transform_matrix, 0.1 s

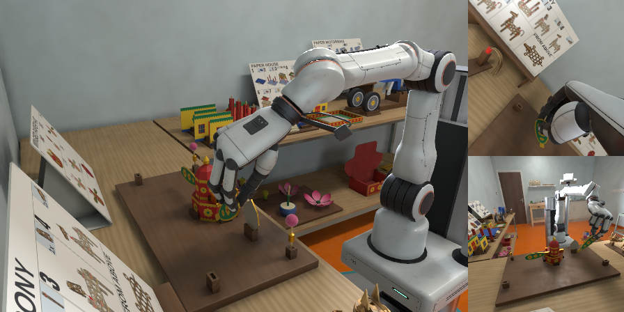R 630 -32 186, 6 -27 -96, 100 -4 7, 0, tips 21 56 176, 33 76 177, 9 75 177, -14 61 79, -31 59 72. Base. Camera 985 511 542, -50 -78 -37, -84 54 0
matrix: 0.058 0.996 0.061 0.630 0.962 -0.040 -0.272 -0.032 -0.269 0.075 -0.960 0.186; gripper: 0.000; thumb: 0.021 0.056 0.176; index: 0.033 0.076 0.177; middle: 0.009 0.075 0.177; ring: -0.014 0.061 0.079; little: -0.031 0.059 0.072
base: 0.000 0.000 0.000

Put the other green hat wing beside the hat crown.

matrix: 0.041 0.998 0.039 0.608 0.859 -0.015 -0.512 -0.039 -0.511 0.055 -0.858 0.173; thumb: 0.023 0.074 0.170; index: 0.032 0.068 0.175; middle: 0.008 0.066 0.174; ring: -0.014 0.062 0.079; little: -0.030 0.059 0.073
